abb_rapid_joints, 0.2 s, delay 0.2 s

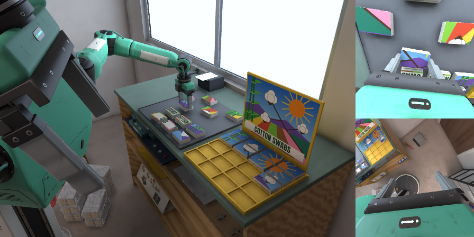R joints -1 122 45 114 -47 86 -151, 408 -296 520, 35 19 -92, 30 -95 -8, 110. L joints 81 102 -97 101 -92 74 -143, 364 672 51, 1 1 -100, 61 -80 0, 74. Torso joints 613. Base. Camera 537 -505 673, -15 84 -51, 99 15 -5
T_ROB_R: MoveAbsJ [-1.0,122.4,45.2,113.9,-46.8,86.4,-151.0], vmax, fine, tool0;
T_ROB_R: g_MoveTo 110.0;
T_ROB_L: MoveAbsJ [81.1,102.2,-96.9,101.4,-91.7,73.8,-143.4], vmax, fine, tool0;
T_ROB_L: g_MoveTo 74.4;
Set_torso [613.2];
Set_base [0.0,0.0,0.0];

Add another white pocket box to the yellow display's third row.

T_ROB_L: MoveAbsJ [81.2,97.8,-92.8,106.8,-92.9,77.0,-133.0], vmax, fine, tool0;
T_ROB_L: g_MoveTo 72.0;
